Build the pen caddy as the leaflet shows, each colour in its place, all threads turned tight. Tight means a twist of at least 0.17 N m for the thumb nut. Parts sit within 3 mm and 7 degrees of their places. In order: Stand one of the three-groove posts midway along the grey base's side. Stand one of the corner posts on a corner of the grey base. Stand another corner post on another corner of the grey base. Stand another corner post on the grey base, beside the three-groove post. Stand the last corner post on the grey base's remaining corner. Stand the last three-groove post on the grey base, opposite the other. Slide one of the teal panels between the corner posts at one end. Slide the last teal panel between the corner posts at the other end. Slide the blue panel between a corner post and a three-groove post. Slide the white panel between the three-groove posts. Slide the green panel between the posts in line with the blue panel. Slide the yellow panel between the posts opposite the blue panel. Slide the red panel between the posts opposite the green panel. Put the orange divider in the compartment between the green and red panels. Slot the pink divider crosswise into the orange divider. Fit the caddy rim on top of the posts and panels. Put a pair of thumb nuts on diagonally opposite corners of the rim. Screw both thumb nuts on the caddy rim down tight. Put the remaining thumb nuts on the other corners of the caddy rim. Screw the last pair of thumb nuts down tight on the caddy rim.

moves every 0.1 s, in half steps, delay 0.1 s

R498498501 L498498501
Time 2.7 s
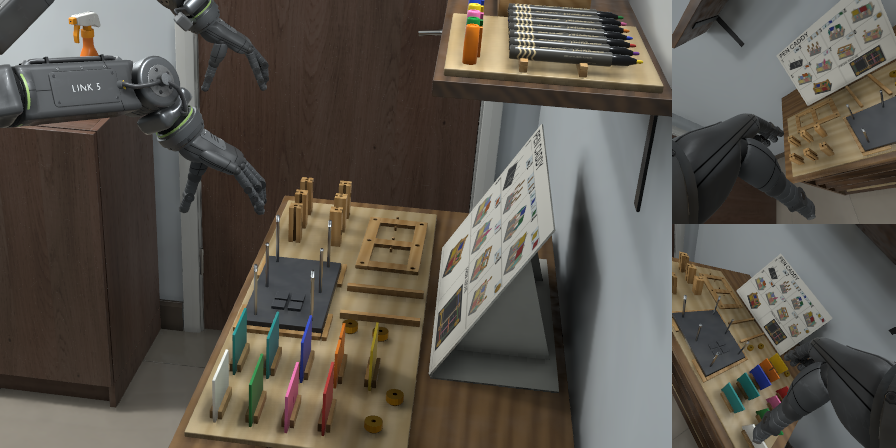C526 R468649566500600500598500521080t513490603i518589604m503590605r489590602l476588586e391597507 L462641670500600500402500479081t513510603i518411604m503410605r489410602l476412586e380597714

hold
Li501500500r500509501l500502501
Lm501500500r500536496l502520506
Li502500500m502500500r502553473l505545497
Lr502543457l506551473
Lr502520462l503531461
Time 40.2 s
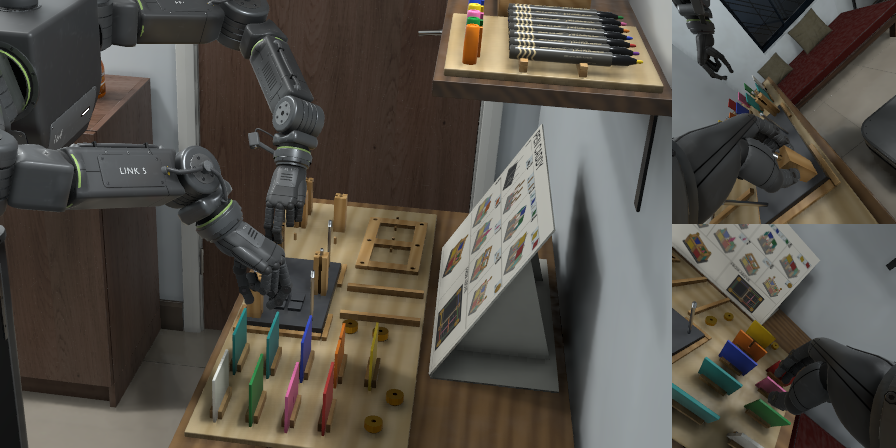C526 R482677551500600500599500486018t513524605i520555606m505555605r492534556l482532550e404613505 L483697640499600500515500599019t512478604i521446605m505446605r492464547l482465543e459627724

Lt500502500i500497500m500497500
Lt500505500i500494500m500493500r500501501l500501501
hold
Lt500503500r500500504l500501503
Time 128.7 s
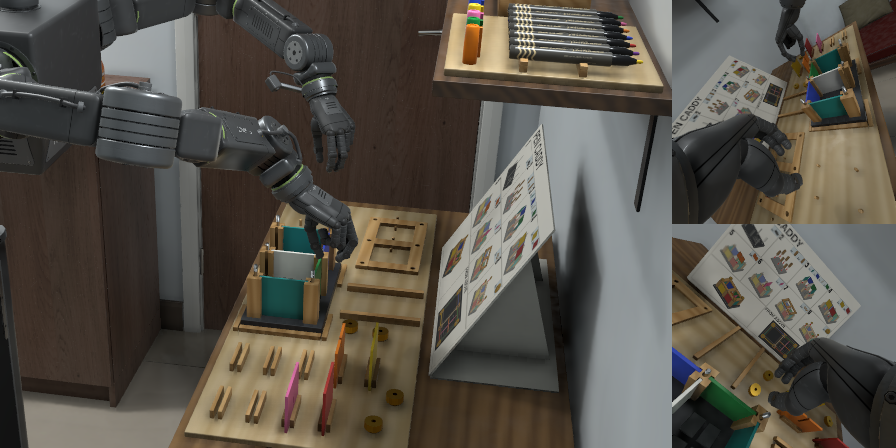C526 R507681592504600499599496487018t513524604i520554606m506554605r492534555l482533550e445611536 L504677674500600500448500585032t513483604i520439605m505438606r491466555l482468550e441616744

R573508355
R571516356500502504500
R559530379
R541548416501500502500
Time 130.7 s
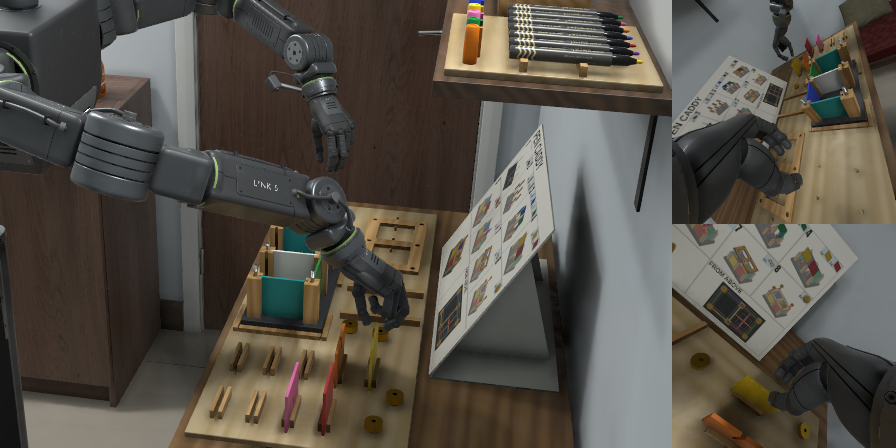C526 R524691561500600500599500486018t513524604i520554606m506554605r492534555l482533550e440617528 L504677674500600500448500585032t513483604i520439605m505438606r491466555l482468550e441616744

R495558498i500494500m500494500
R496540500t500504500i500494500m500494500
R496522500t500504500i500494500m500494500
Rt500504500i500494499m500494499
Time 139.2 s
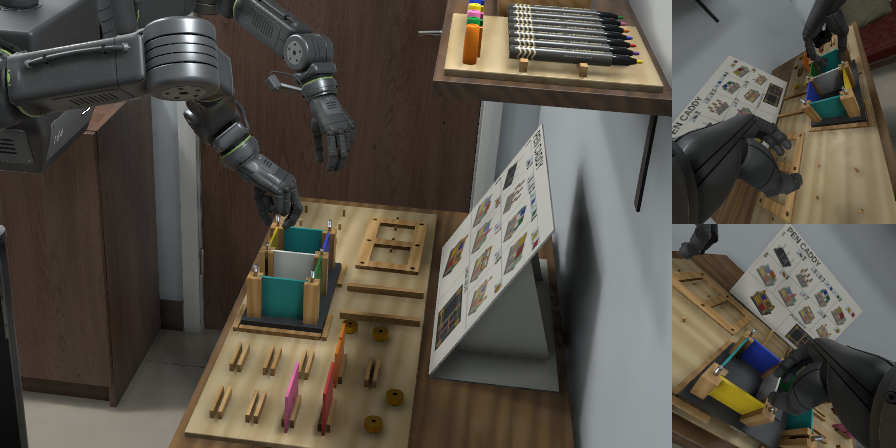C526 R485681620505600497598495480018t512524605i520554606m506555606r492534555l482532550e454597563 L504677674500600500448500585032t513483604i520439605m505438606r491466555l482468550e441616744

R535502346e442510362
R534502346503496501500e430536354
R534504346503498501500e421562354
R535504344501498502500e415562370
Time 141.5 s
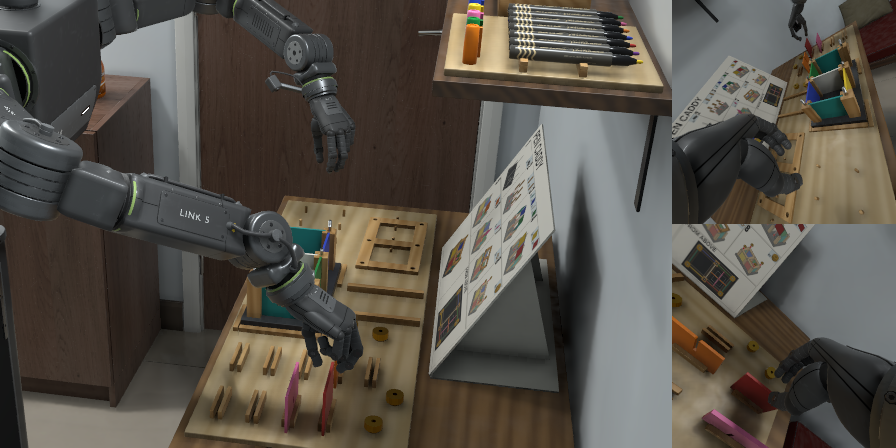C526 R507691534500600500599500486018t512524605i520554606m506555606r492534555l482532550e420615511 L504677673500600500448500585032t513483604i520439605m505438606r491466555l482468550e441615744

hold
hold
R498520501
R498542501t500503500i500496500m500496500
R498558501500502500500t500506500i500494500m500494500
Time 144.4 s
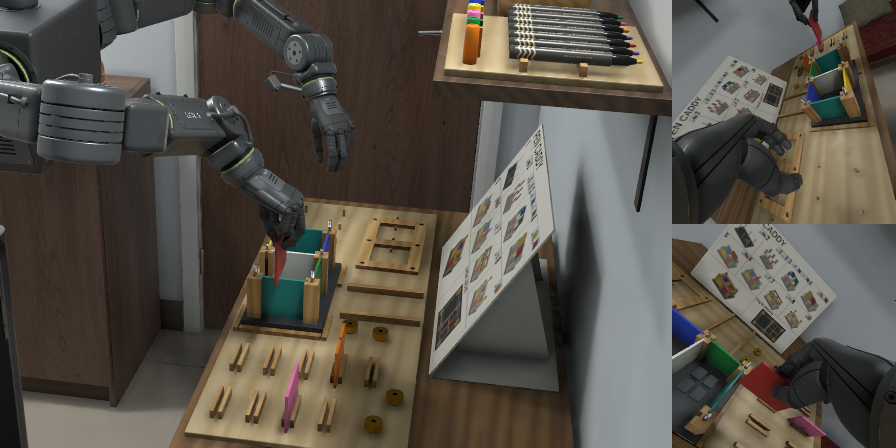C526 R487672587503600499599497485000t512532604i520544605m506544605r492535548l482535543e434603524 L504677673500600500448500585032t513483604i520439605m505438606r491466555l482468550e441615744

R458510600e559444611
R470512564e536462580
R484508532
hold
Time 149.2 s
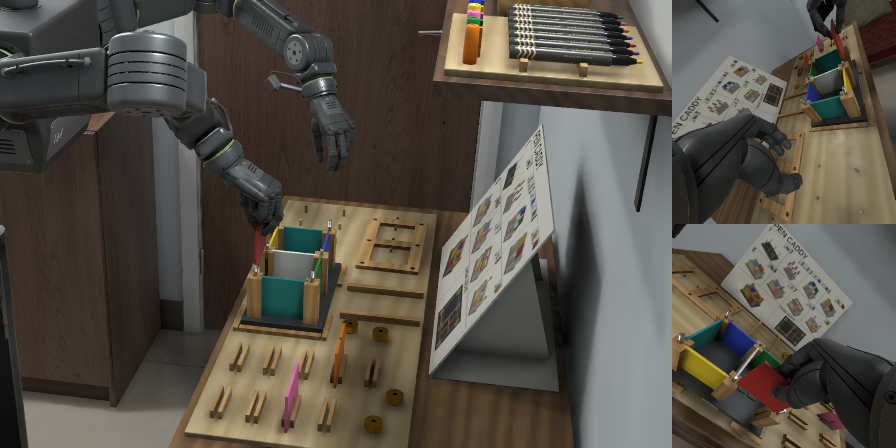C526 R479677606504600500599496483000t512532604i521544606m505545606r491536547l482535543e447597544 L504677674500600500448500585032t513483604i520439605m505438606r491466555l482468550e441615744

R497506497500502491500e504500509
R497508497501502488500
R497508497e505494515
R497508497e503492512
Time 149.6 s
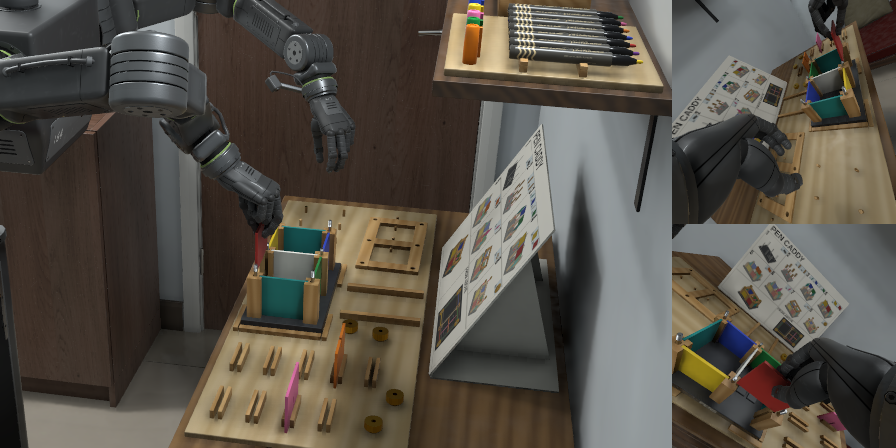C526 R479678606508600500598492483000t512532604i521544606m505545606r491536547l482535543e448597545 L504677674500600500448500585032t513483604i520439605m505438606r491466555l482468550e441615744

R498506495
R498506495496500500500
R497506499492500501500
R497506503489500500500
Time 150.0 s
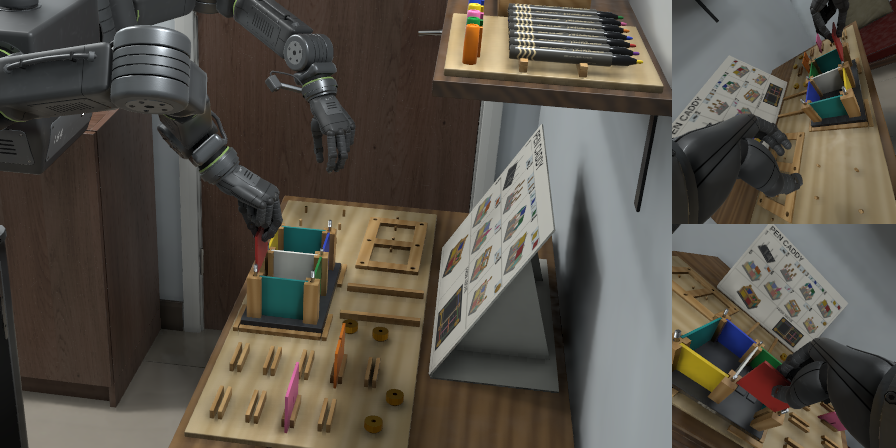C526 R479680606509600499598491483000t512532604i521544606m505545606r491536547l482535543e448596547 L504677674500600500448500585032t513483604i520439605m505438606r491466555l482468550e441615744

R499508507490500502500e511490534
R498506505492500501500e509488533
R499504503
hold
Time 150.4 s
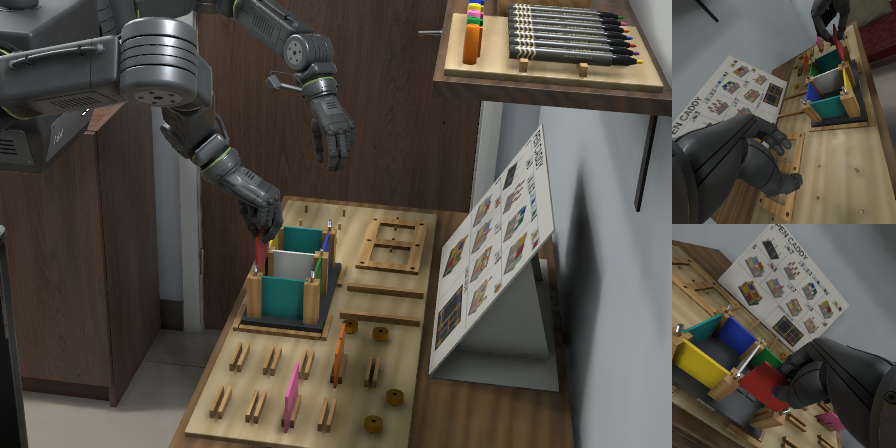C526 R479681607508599494598491483000t512532604i521544606m505545606r491536547l482535543e450595551 L504677674500600500448500585032t513483604i520439605m505438606r491466555l482468550e441615744

hold
hold
R497518499
R497540499
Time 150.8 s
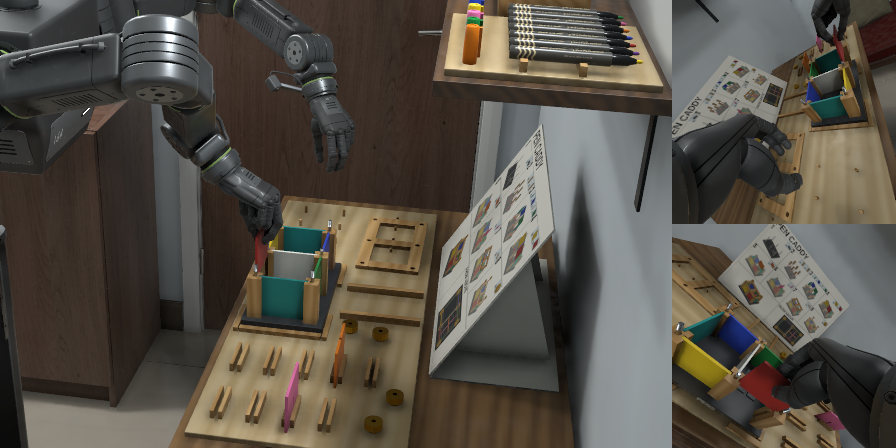C526 R479681607508599494598491483000t512532604i521544606m505545606r491536547l482535543e450595553 L504677674500600500448500585032t513483604i520439605m505438606r491466555l482468550e441615744

R497558499t502508497i498495498
R499564498499498498500e518546516
R497564497
R497558499t501506498i499497499m500497498
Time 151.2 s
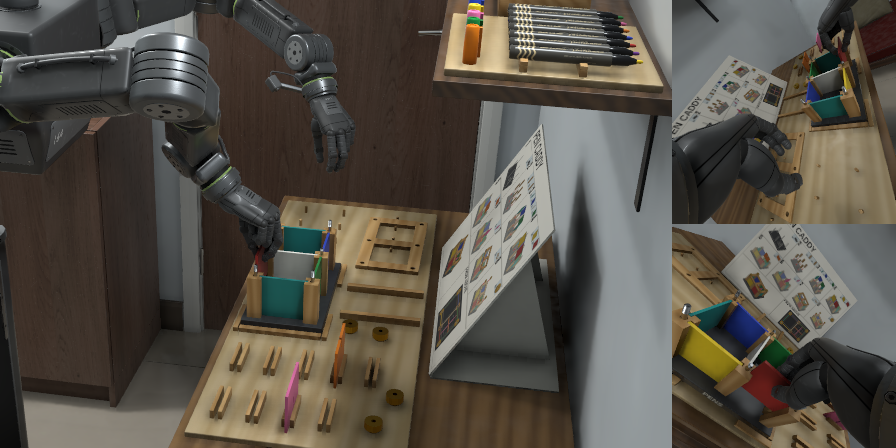C526 R479691607508599493598491483000t513532604i520544605m505544606r491536547l482535543e452601554 L504677674500600500448500585032t513483604i520439605m505438606r491466555l482468550e441615744

R497542497t500502500i500499500m500499500
R497522499500500500500t500499500i500501500m500501500
Rt500499500i500501500m500502500
R497502499t500498500i500502500m500502500
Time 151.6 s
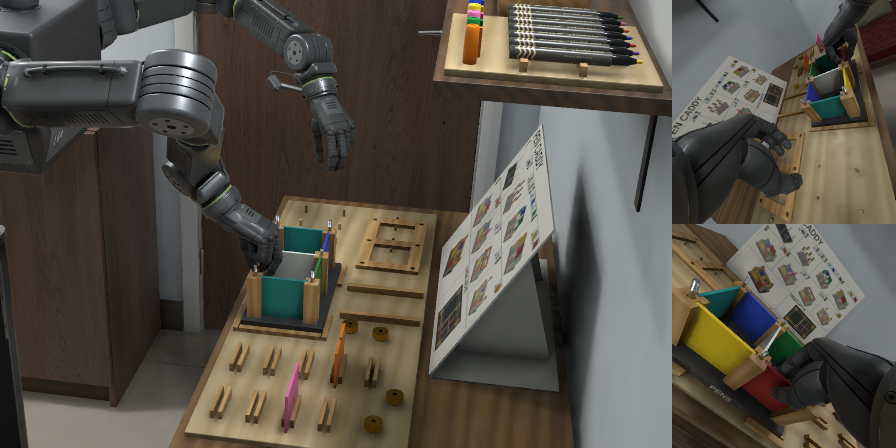C526 R479697607509599493598490484002t512530604i520545606m505545606r491536547l482535543e454607556 L504677674500600500448500585032t513483604i520439605m505438606r491466555l482468550e441615744

Rt500498500i500503500m500503500
Rt500495500i500507500m500507500r500499501l500500501
Ri500507500r500499504l500499503
Rt500498500r500499503l500499502
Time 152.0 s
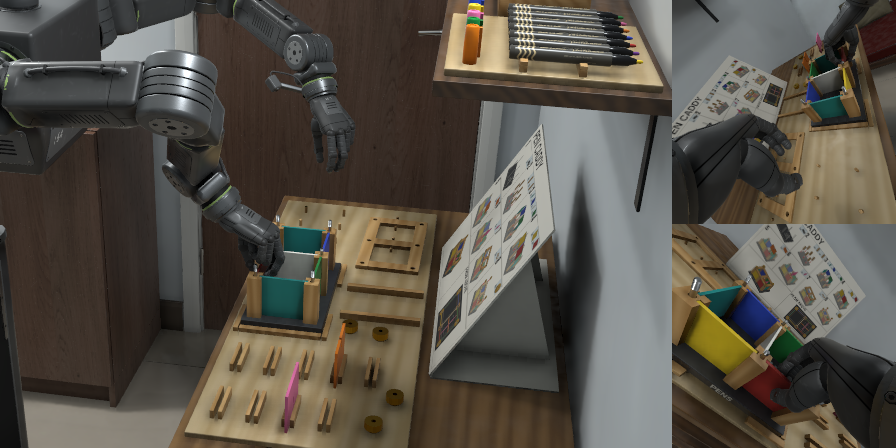C526 R479697607508599493598491484011t512527604i520550606m505551606r491535548l482535544e454607556 L504677674500600500448500585032t513483604i520439605m505438606r491466555l482468550e441615744

Rr501498503l501498503
R497484497r501498503l501499503
R497456497m500500499e490464493
R504426489t500498500i500501499m500502499r500500502e480440480
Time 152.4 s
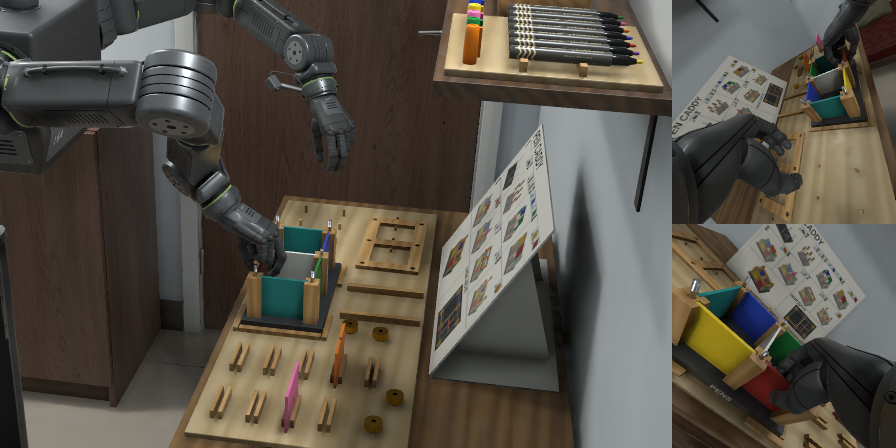C526 R479696607508599493598491484015t512526604i520554606m505553606r492533552l482533548e454607556 L504677674500600500448500585032t513483604i520439605m505438606r491466555l482468550e441615744

R514402474501500502500i500501500l500500502e464422459
R533412446502498504500r500500501e452430434
R553444413504498505500r500500501e444466405
R570476387504498505500e439518380
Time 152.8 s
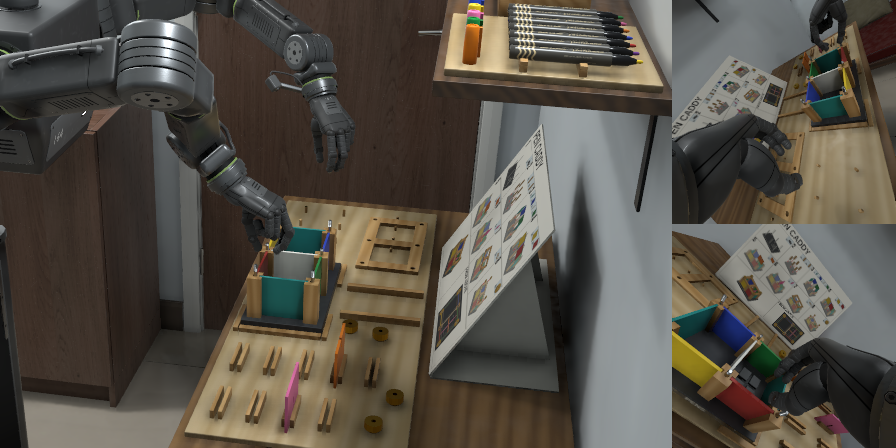C526 R483683602507600493598492484018t512524604i520555606m505555605r492533554l482533550e449596550 L504677674500600500448500585032t513483604i520439605m505438606r491466555l482468550e441615744

R580494372507498506500e433564368
R581504364r499501501e430582376
R582506362504500505500e437566404
R581512364504500505500
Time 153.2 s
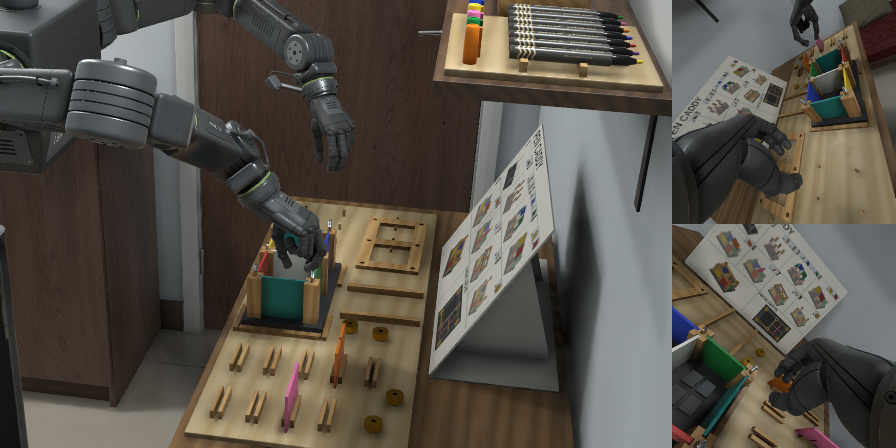C526 R496681582503600497599496485018t512524604i520555606m505555605r492533555l482533550e439601530 L504677673500600500448500585032t513483604i520439605m505438606r491466555l482468550e441615744

R579518370504498505500e466540458
R566532393504498505500e480540474
R543546426
R523548459
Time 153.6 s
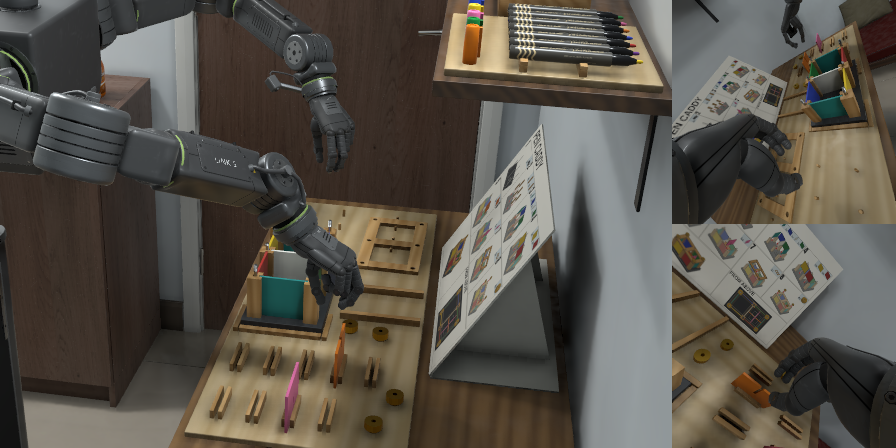C526 R508685562500600500599500486018t512524604i520555606m505555605r491534555l482533550e432609521 L504677674500600500448500585032t513483604i520439605m505438606r491466555l482468550e441615744

R508532483
hold
hold
hold
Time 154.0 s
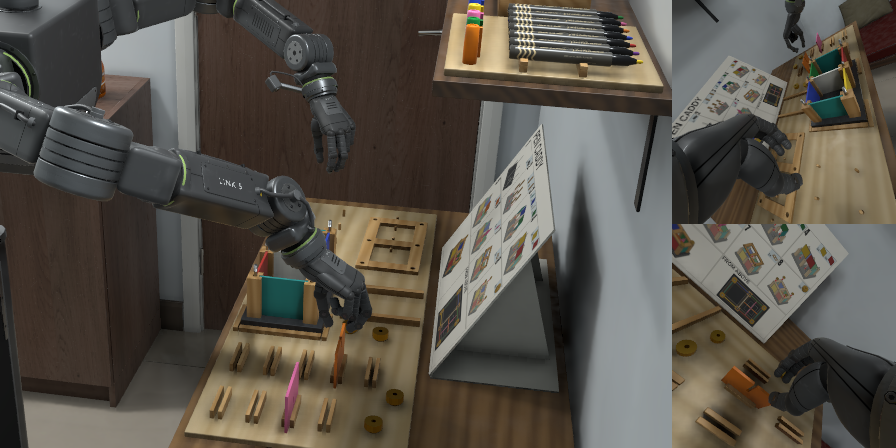C526 R510690559500600500599500486018t512524604i520555606m505555605r491534555l482533550e432613520 L504677674500600500448500585032t513483604i520439605m505438606r491466555l482468550e441615744

hold
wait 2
R498524501
R498548501t501502500i500496499m500498500
R498566501t501505500i500494499m500496500
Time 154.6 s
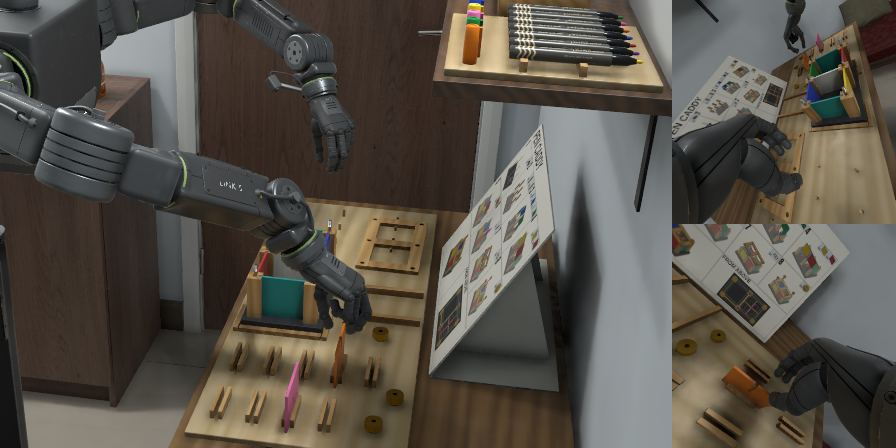C526 R510692559500600500599500486018t512524604i520554606m505555605r491534555l482533550e432614521 L504677674500600500448500585032t513483604i520439605m505438606r491466555l482468550e441615744

R498566501i500494500m500496500
R497546499t500504500m500496500
Rt500504500i500496500m500496500
R496508500t500504500i500494500m500496500
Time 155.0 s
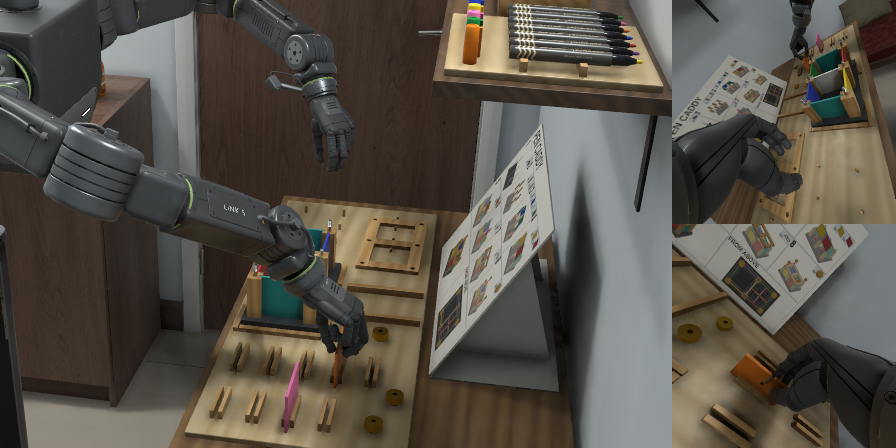C526 R510702559500600500599500486008t513529604i520548605m505550605r491534555l482533550e434620522 L504677674500600500448500585032t513483604i520439605m505438606r491466555l482468550e441615744

Rt500504500m500495500
R498500501m500495500
Rt500499500i499500499m500495500
Rt500504499i499496499m500500499
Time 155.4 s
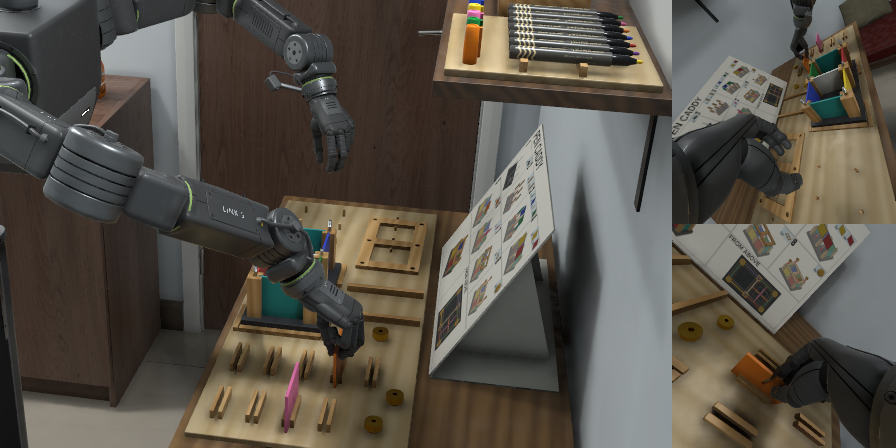C526 R510702559500600500599500486001t513531605i521545606m505545605r491534555l482533550e434621522 L504677674500600500448500585032t513483604i520439605m505438606r491466555l482468550e441615744

R497486499t501509497i499495498m500499498r500500499l500500499
R497458499t501513496i498494498m499498498r500500497l501500498e497474497 Le502500499
R497422499t501511496i498494498e490454492
R498388501l501500498e481436487
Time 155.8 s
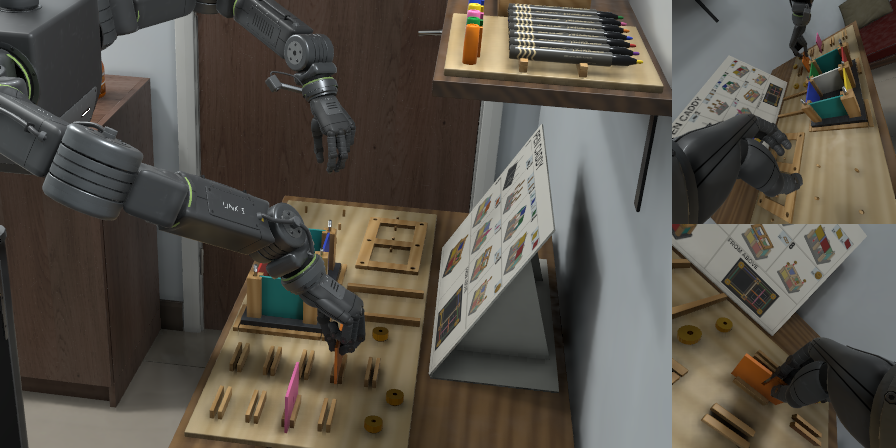C526 R510699559500600500599500486000t513532604i520544606m505545605r491534554l482533549e434619522 L504677674500600500448500585032t513483604i520439605m505438606r491466555l482468550e441615744

R492372512502500499500t501509497r500500498l501500498e480432489
R482370532r500500498e482432495
R466394561r500500498l500500498
R453430594499500498500r500500498l500500498
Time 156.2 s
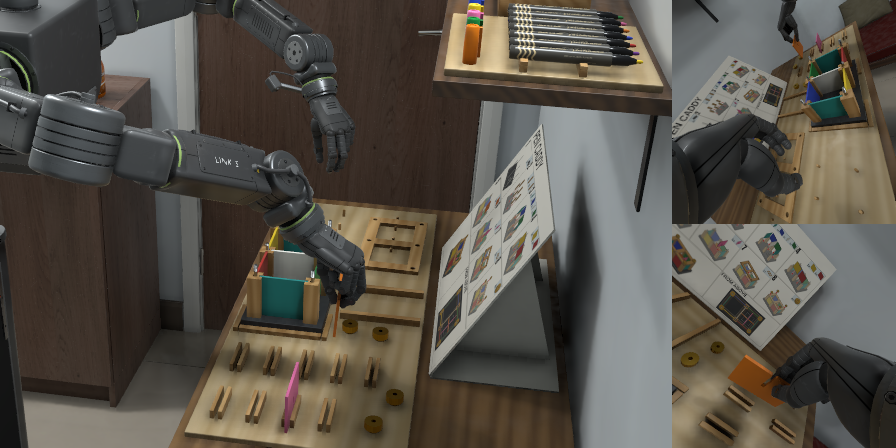C526 R509679562501600500599499486000t512532604i520544606m505546605r492534551l483533546e431609520 L504677674500600500448500585032t513483604i520439605m505438606r491466555l482468550e441615744

R442464619
R434486631500500496500r500501498l500501498e541486543
R433496633e552490556
R432498632500500496500e557490567
